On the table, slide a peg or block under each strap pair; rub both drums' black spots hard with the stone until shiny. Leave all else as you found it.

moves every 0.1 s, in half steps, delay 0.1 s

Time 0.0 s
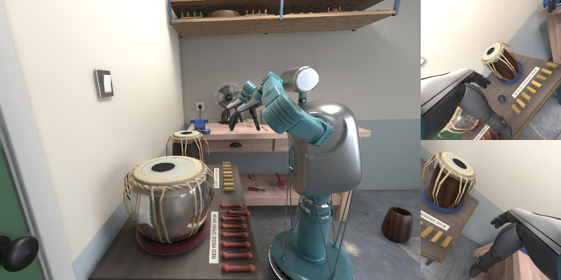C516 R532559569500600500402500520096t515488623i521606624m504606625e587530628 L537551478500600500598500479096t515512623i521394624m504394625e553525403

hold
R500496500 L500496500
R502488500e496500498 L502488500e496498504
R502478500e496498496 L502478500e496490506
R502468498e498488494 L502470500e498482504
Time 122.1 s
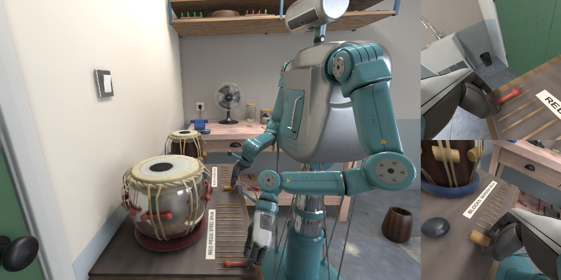C516 R523621476465590475503528596019t515524624i515570626m507544574e585564518 L523622369466594504502496600011t516471624i515435626m507456575e607557369

R500512500 L500512500
hold
hold
Ri500501500
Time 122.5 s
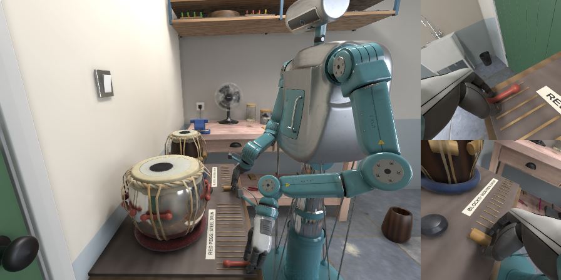C516 R523624477465590475503528596018t515524624i515569625m507544574e585564518 L523625369466594504502496600011t516471624i515435626m507456575e606558371

hold
Rt500504500i500495500 Lt499495500i500506500
Ri499496500
Rt500504500i500495500 Li501506500
Rt500504500i500495500 Lt500496500i501507500
Ri500499500 Lt500496500i501507500
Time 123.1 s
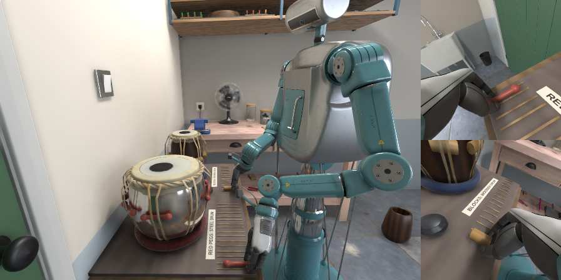C516 R523624477465590475503528596013t515527624i515565625m507544574e585564518 L523625369466594504502496600003t515467624i516440626m507456575e606558370

Ri500496499 Lt500499500i500504499
Rt501508498i502491497m500500498 Lt501494498i501508497m500500499
Rt501514496i502485495m500500497 Lt501488495i502514494m500500497
Rt501512496i502488496m500500497 Lt502484494i503517493
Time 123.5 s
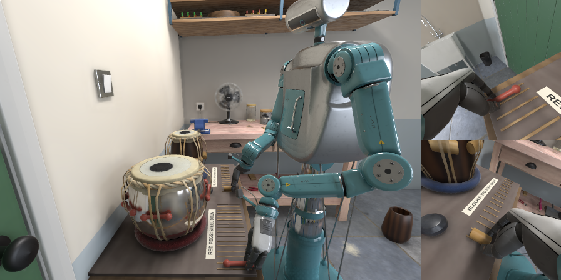C516 R523624477465590475503528596011t515528624i515564625m507544573e585564518 L523625369466594504502497600002t515466625i516442626m507456574e606558370

Rt501507498i501493498m500500497 Lm500500497
R500486500t500505499i501495499m500500497 L500486502m500500497
R500462502m500500497 L499460504m500500497
R501442513493504502500m500500497 L497438505509496504500m500500497
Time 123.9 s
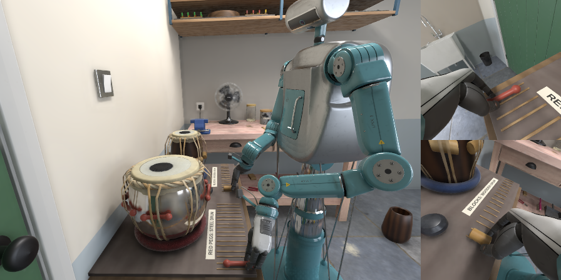C516 R523622476465590475503528596011t515528624i516564625m507544569e585564519 L523623369466594504502496600000t515464624i516443626m507456570e607557370

R506436533483512508500m500500497 L493430511520490509500t501491498i502512496m500500497e511488480
R508438548475518510500t501507498i501494498m500500497 L491434518530486512500t500495499i501508498m500500497
R507444553472520513500t501508498i501492498m500500497 L491438520534484513500i501508497m500500497
R505450555470520513500t501510497i501490497e540504562 L491444520534484511500t501493498m500500497
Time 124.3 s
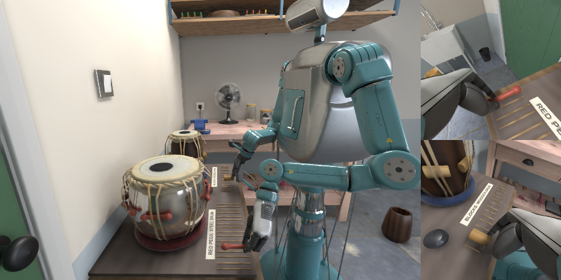C516 R524610482459585468508538592011t515528624i516564625m507544566e590565526 L522611371460591514497484599001t515466624i516443626m507456567e609555367

R500454556470520513500t501511497i501489497m500501498e538500559 L489450520534484513500m500499498
R494458554470520513500t501509498i501490498e546498545 L488452522534484513500
R492462554472520513500t501507498i502492498e558498525 L488456522536484513500
R490466555471520515500t501509498i502490497e559498513 L490460522536484513500
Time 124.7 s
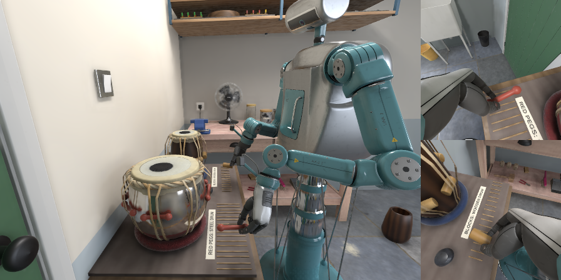C516 R523600493446573457516559579011t515529624i515564625m507545563e599565538 L519599377450581530488459591002t515466624i516443625m507455564e611556368

R486468556469520515500t501511497i502489496e557498504 L490462522534484513500
R481472557470520513500t501513497i501488496 L490466522534484513500
R477474558472520513500t501514496i501487496 L488470522534484513500
R473478557472520513500i502487496e526494511 L488472522534484513500
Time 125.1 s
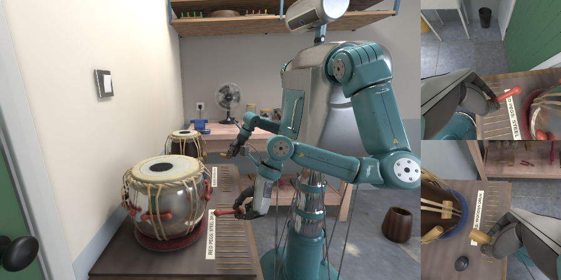C516 R520593504433557452520576562011t515528624i516563625m507545563e610565540 L517591382439567542483437576002t515466624i516443625m507455564e613557371

R469482556470522513500e522496504 L490474522534484513500
R467486558470522513500e516498496 L490478522534482513500
R462490558470520513500e509500496 L490482524536484513500
R458492557471520515500 L488486524536484513500
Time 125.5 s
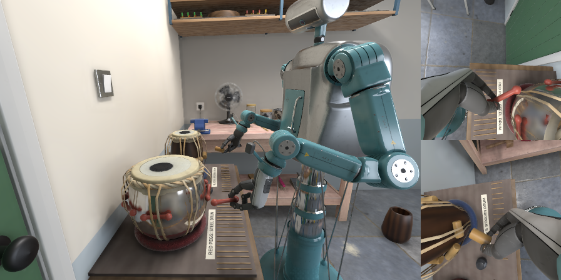C516 R512587518420537453519590539011t515529624i516563625m507545563e615564541 L514584387426547549482417553002t515466624i516443625m507455564e615560379

R454494558471520515500 L490490524534484513500i501506498
R447496546474518512500 L490494524534484513500
R437500527479514509500e458502510 L489496526534484513500
R437502505486510507500e451504504 L480498530532484512500e506506524
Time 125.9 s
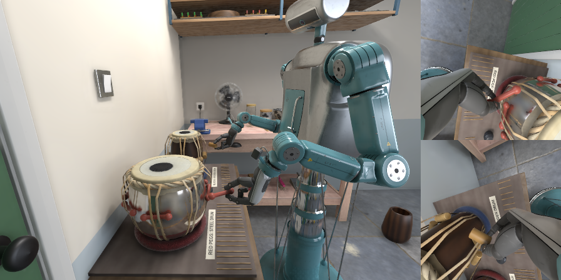C516 R503586528412522457515597520011t515529624i516563625m507545563e612564542 L511582392418529550485406531002t515466624i516443625m507455564e617562385

R448500487e454504492 L468498535526486511500e492504506
R466500479t501511497i501489497e467504485 L460500537519492507500e477506509
Rt501507498i501494498e485502492 L458500535e465506508
Rt501505499i501495499 L468500527e471504501
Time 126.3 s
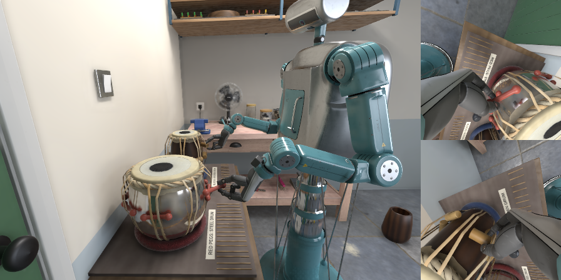C516 R492586527410517460512598513011t515529624i515563625m507545563e603565541 L505580399412514546490401511002t515466624i516443625m507455564e615564389

Le484500496
Rt500505499m500500501 L497500503
R500500498
L500500500
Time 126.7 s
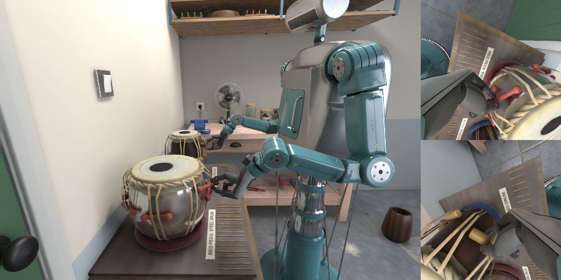C516 R492586527410517460512598513012t516528624i516564625m507545563e603565541 L501581402412513546491401511002t515466624i516443625m507455564e611564389

hold
hold
R498498501500502500500 L496502499500498498500
R495498503500502502500 L491504496
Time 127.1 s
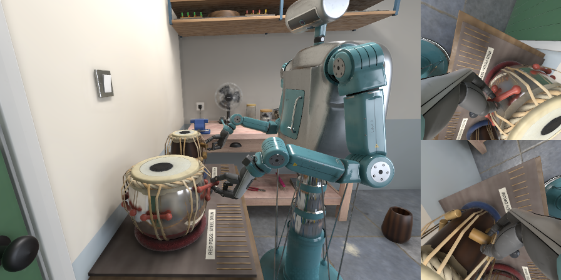C516 R492586527410517460513598513012t515528624i516564625m507545563e603565541 L501581402412514545490401510002t515466624i516443625m507455564e611564389

R490500508 L483504487502498499500
R484500514 L475500477
R480500522 L465498468
R477500525 L460500463
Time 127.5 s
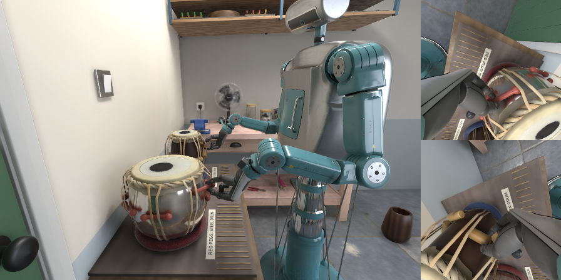C516 R490586529409516461512599513012t515528624i516564625m507545563e601565541 L497581399412514545489401509002t515466624i516443625m507455564e608564388

R478502523 L462504463
R482508520 L469508469
R490520514 L481522479
R498534510 L493534486
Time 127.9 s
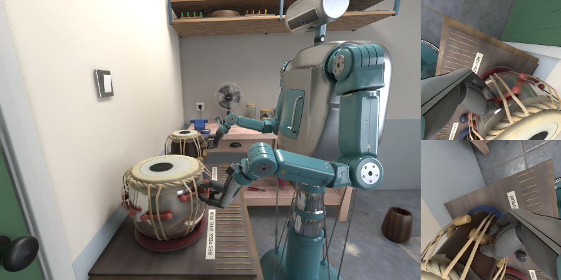C516 R485588533410516460512599512012t515528624i516564625m507545563e597564544 L489583391412514545489401509002t515466624i516443625m507455564e599563384

R503540505t501507499i501493499 L500542494
R503540503 L503542497e506502500
R504532501 L502534499e504500499
R502522500 L500524498e502500500
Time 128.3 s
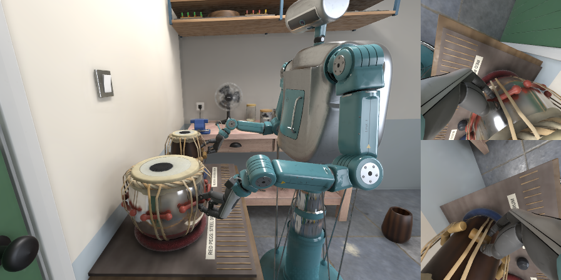C516 R486595534409516461512599513011t516529624i516564626m507545563e598564543 L489591390412514545489401509002t515466624i516443625m507455564e600563384

R502510500
L500504502t502492497
R500500500
hold
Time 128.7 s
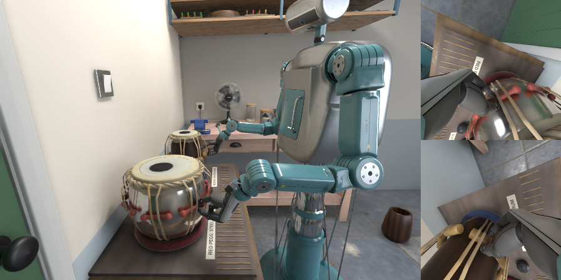C516 R486597534409516461512599513011t516529624i516564626m507545563e598564543 L489593390412514545489401509002t515465624i516443625m507455564e600563384

hold
Rt500503499i500496499 Lt500496499i500504499
Rt500499500i500499500 Lt499500500i500501500
R500500500i500501500 Lt500501500i500499500
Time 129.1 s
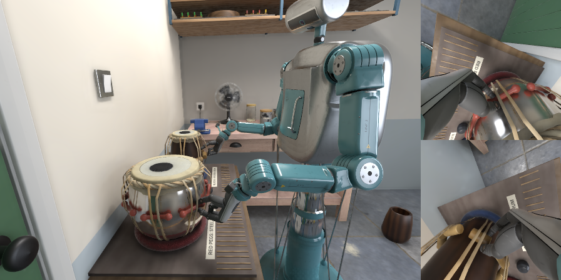C516 R486597534409516461512598513013t515528624i516564626m507545563e598564543 L489593390412514545489401509002t515466624i516442626m507455564e600563384

Rt500499500i500502500 Lt500502500i500499500
Rt500498500i500503500 Lt500502500i500498500
Rt500497500i500503500 Lt500503500i499497500
Rt500496500i500505500m500499504 Lt500503500i499496499
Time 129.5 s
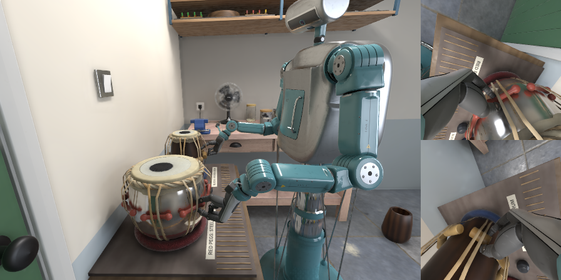C516 R486597534409516461512599513016t515526624i516568626m507545564e598564543 L489593390412514545489401509006t515468624i516439626m507455564e600563384

Rt500498500i500503500m500500506 Li499496499m500502503
Rm499500506 Li500497500m500500504
Ri500500499m499500505 Lm499501507
R509500504m500499504 L510500494m499500504
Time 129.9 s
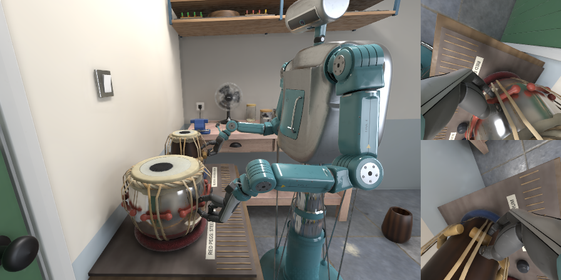C516 R486597534409516461512598513019t515524624i516571626m506545570e598564543 L489593390412514545489401509010t515470624i515435625m507456567e600563384

R528500511m500499504 L526500486m500499503
R542500515504496499500m500500502e538496522 L543498486494502499500m500500502
R542498513513488499500m500500501e537492532 L552498491485506494500t500501501m500500502
R533498506519480497500 L549498500477510492500m500500502
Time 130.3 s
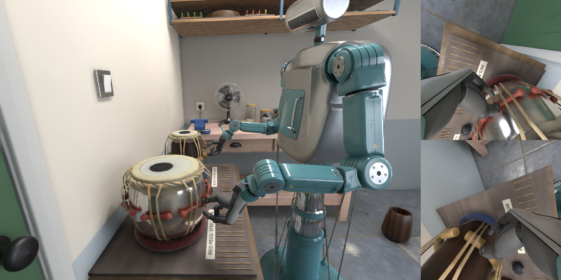C516 R493597537411518458512598517019t515523624i516571625m506544574e605564547 L497593388413517546488402514010t515471624i515435626m506456572e607563382

R524498502524476496500 L543498509472514489500m500500502
R519498497526472496500 L540498514468516488500
R517498496528472497500 L539496516466516487500
R516500496528472497500 L539498516466516487500m500500501
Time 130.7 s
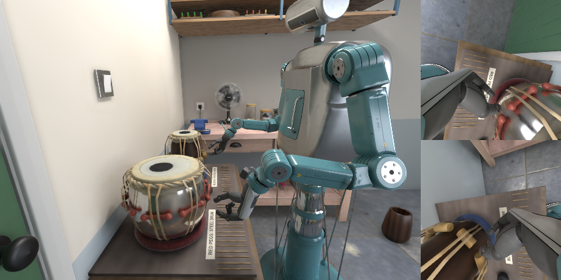C516 R498597536421529447509593537019t515523624i516571625m506544574e606561553 L506593391420535549483409537011t515471625i515435626m506456574e612561380

R516500496528472497500 L539498516468514488500
R514498493528472497500 L539498518468514488500e510492486
R514498493528472495500 L539498518466516487500
R514498495526472494500 L539500516466516487500
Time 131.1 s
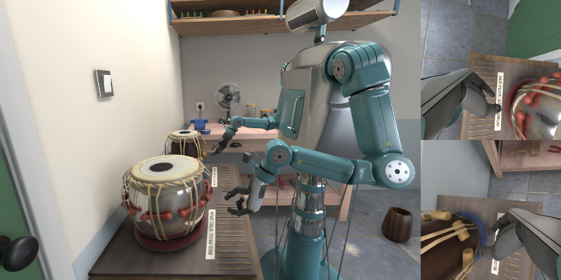C516 R501597534433543439502583556019t515523624i516571625m506544574e605559559 L515593394429553546480422560011t515471625i515435626m506456574e614560377

R514500495526472496500 L539502518469516486500
R512500493528472497500 L539500518469516486500
R513500491528472497500e485486525 L539500518466516487500
R513500491528472497500 L539502518466516487500
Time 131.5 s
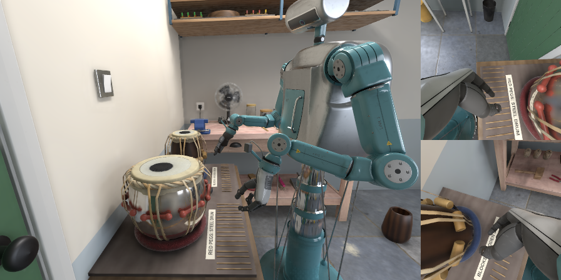C516 R505598533447557437492570571019t515523624i516571625m506544574e603556564 L523594397440570538482441579011t515471625i515435626m506456574e615559376

R512500493526472496500 L540504521468514488500
R510500492526472496500 L538504520468514488500
R511500490528472495500 L538504520467516485500e490502499
R511502488528472495500 L538504520467516485500e486502498
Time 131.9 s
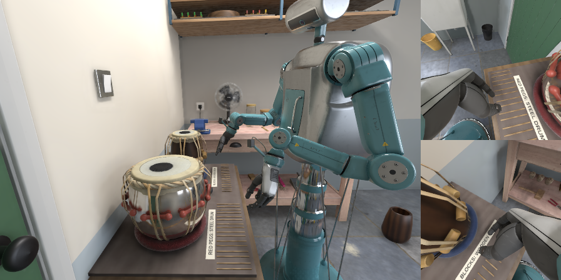C516 R508598531462570440478556580019t515523624i516571625m506544574e600554567 L532595401450583526486463592011t515471625i515435626m506456574e614560377

R511502490526472496500 L538504520466516487500
R509502490526472496500 L540506521468514488500e499508518
R509502488528472497500 L540506521468514488500e513512536
R509502488528472497500 L537506518470514488500e522512543
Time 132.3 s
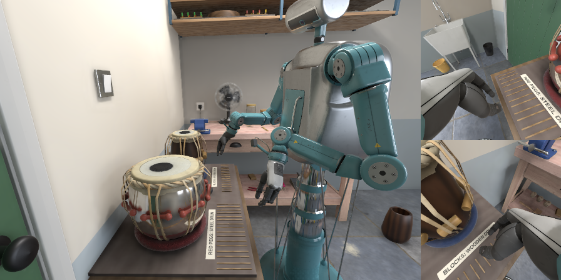C516 R510599529475582449463540584019t515523624i516571625m506544574e596553569 L541596404460591510494487599011t515471625i515435626m506456574e614561380

R509504488528472495500 L529506516476512490500e525508541
R509504488526472494500 L520504511484508492500e517506529
R507504487526472496500 Le509502515
R507506487528472497500 L502502500
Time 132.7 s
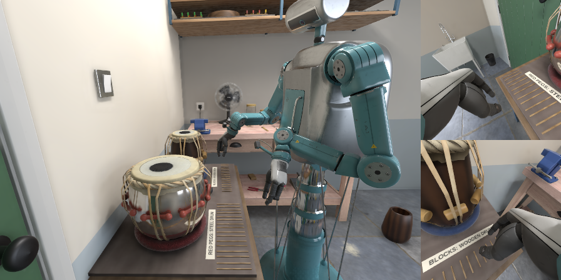C516 R513600528486591461449527581019t515523624i516571625m506544574e593552569 L545597406466594500500500600011t515471625i515435626m506456574e617562386

R508504485528472497500
R508506485526472496500
R508506485526474496500
R508508485528474497500
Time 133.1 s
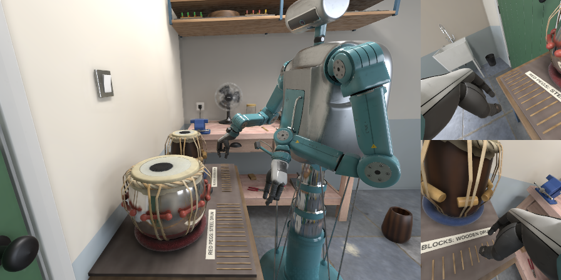C516 R514601526494597477433513573019t515523624i516571625m506544574e589552568 L545597406466594500500500600011t515471625i515435626m506456574e618562387

R508506485528472497500
R507506487526474496500
R505506489519478497500
R504506493513486497500
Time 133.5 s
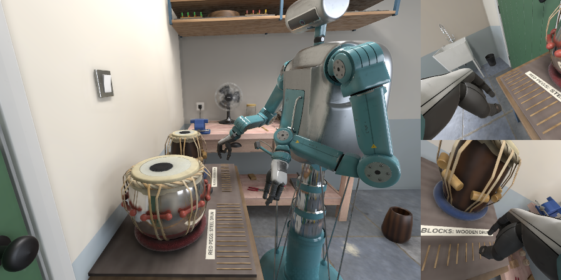C516 R516603523499600497420501560019t515523624i516571625m506544574e585552566 L545597406466594500500500600011t515471625i515435626m506456574e617562387

hold
hold
R500500500500500500500
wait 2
B502507503
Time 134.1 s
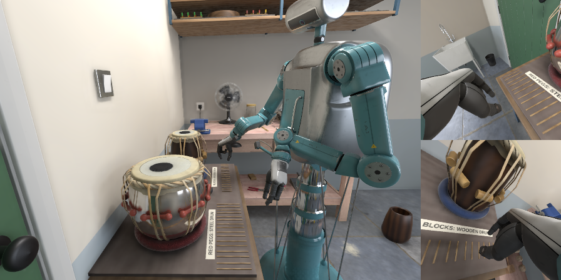C516 R517603523500600500418500558019t515523624i516571625m506544574e584552565 L545597406466594500500500600011t515471625i515435626m506456574e617562387

B507521509
L499502496500500500500 B512535515
B515546519
B517553521
